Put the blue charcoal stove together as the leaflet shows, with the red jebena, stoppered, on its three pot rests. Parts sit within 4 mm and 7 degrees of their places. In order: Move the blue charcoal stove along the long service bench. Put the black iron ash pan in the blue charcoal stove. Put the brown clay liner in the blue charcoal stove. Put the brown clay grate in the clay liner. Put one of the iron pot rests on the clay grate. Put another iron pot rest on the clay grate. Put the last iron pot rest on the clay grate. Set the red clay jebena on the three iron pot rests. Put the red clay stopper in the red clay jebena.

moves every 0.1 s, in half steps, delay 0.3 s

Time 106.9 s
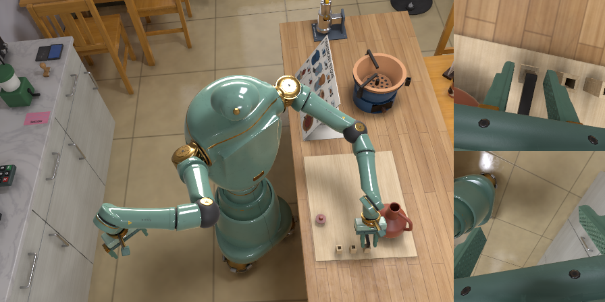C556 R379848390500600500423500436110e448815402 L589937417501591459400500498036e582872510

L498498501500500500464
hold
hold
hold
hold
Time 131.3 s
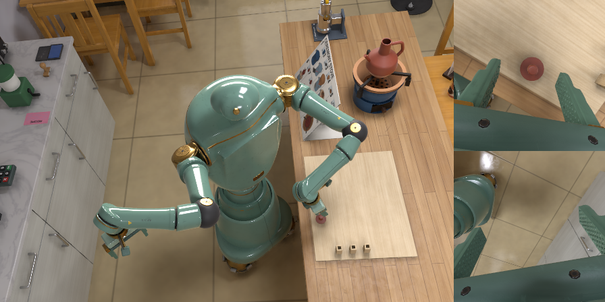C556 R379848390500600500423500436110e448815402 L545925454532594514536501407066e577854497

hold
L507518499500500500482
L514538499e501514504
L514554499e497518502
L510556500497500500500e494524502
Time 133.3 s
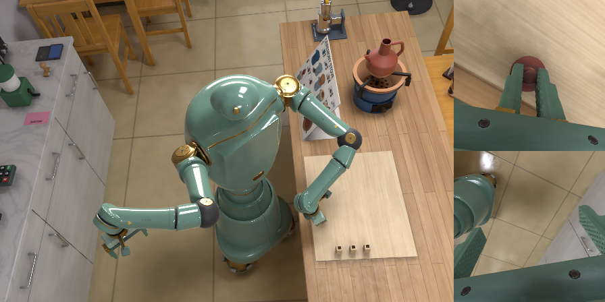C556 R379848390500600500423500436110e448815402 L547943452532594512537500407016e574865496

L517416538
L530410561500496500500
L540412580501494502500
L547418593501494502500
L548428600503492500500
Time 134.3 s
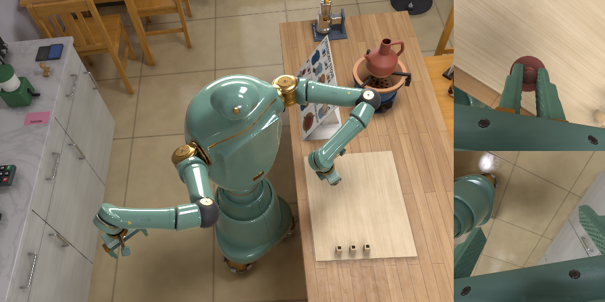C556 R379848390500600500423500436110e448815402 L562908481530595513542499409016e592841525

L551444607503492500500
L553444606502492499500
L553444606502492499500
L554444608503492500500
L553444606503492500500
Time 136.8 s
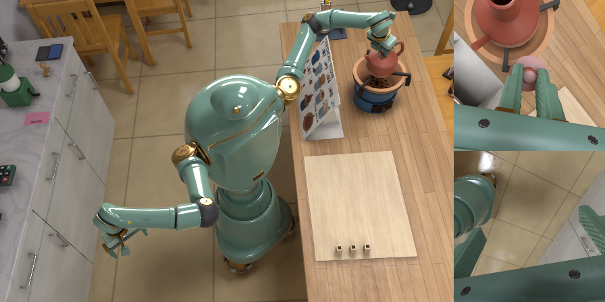C556 R379848390500600500423500436110e448815402 L620847593525594521564500423016e547824615

L522518544
L512524521
hold
hold
hold
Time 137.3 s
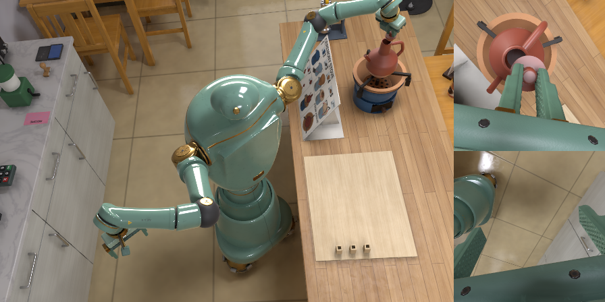C556 R379848390500600500423500436110e448815402 L629844611525594522565500424016e549820613

L498500501
hold
hold
L500500503
hold
hold
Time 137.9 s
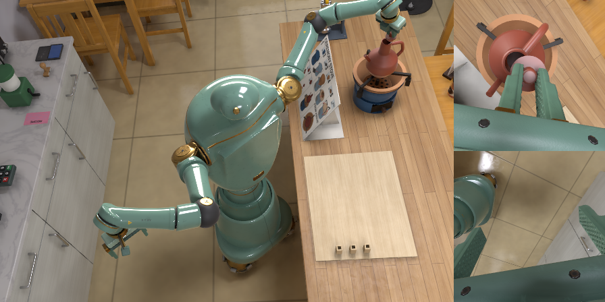C556 R379848390500600500423500436110e448815402 L630845611525594522566500424016e550821613

hold
L493512511
L487524523499500498500
L489530521e485530517
L493532511
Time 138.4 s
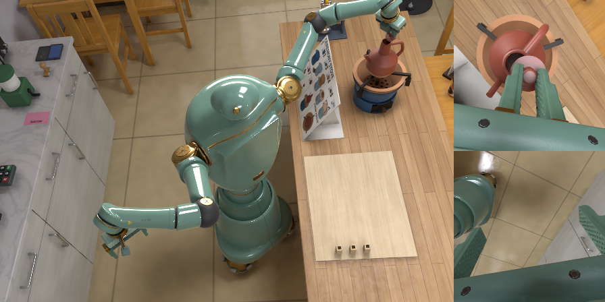C556 R379848390500600500423500436110e448815402 L630845612525594522566500424016e550821613

L498530501
L500522500
L498516501
L498512501
hold
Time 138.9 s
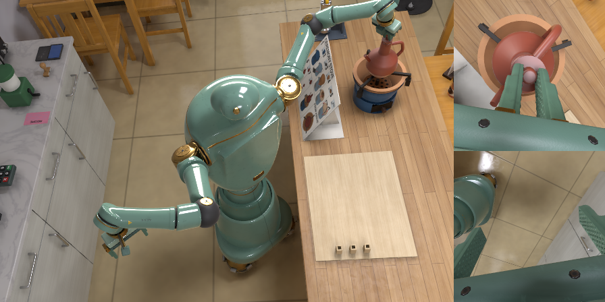C556 R379848390500600500423500436110e448815402 L628853615526594522566499425016e546827616

hold
L500502500500500500534
hold
hold
hold
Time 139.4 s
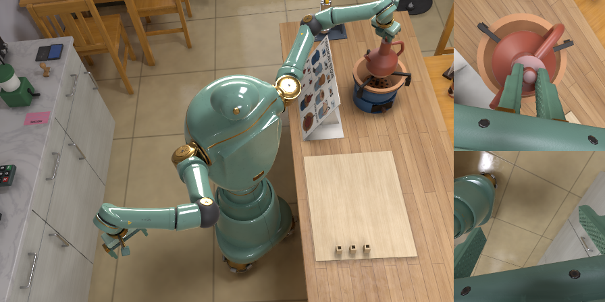C556 R379848390500600500423500436110e448815402 L628855615526594522566500424016e546828617

L500496500
L500492500
L500486500
L500474500
L497464500
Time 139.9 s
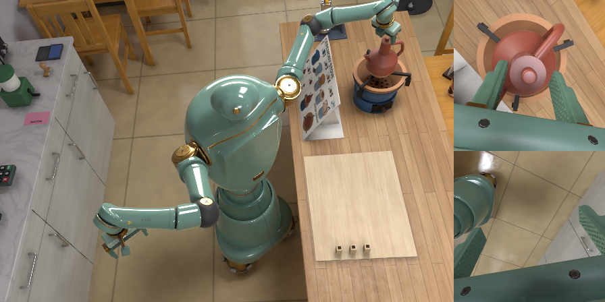C556 R379848390500600500423500436110e448815402 L628855615526594522566500424050e546829617

L489448496
L481434489
L470430481e485462491
L460436475
L463452478
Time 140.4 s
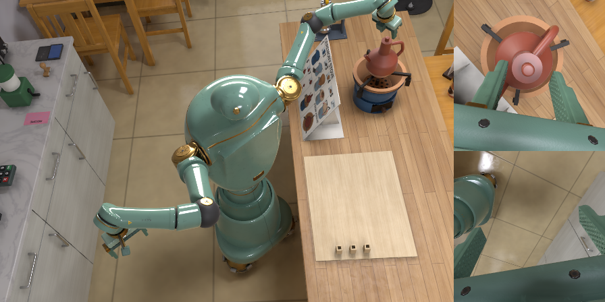C556 R379848390500600500423500436110e448815402 L627846614526594522566500425050e546823615

L472468484
L484486492500500500500
hold
hold
L500500500
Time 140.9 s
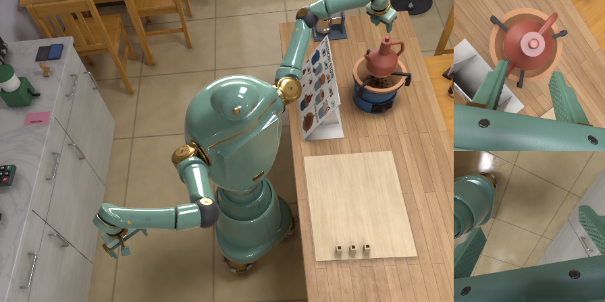C556 R379848390500600500423500436110e448815402 L618833609526594522566499424050e542815614

hold
hold
hold
L502498499
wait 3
L498500501
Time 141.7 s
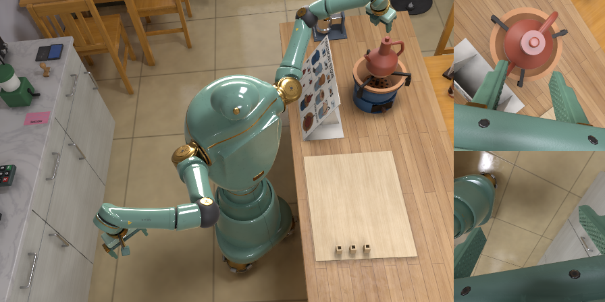C556 R379848390500600500423500436110e448815402 L618833609526594522566500424050e541814613

hold
hold
hold
hold
hold
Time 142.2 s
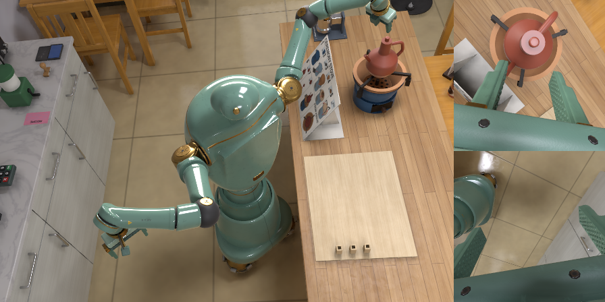C556 R379848390500600500423500436110e448815402 L618833609526594522566500424050e541814613

hold
hold
hold
hold
hold
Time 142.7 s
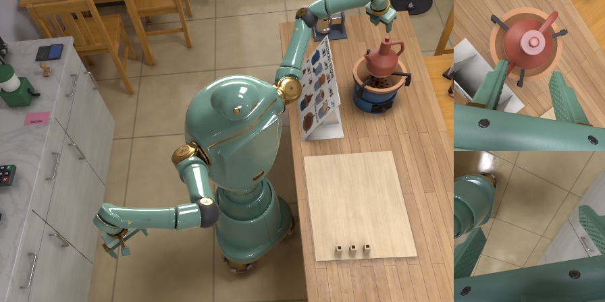C556 R379848390500600500423500436110e448815402 L618833609526594522566500424050e541814613

done
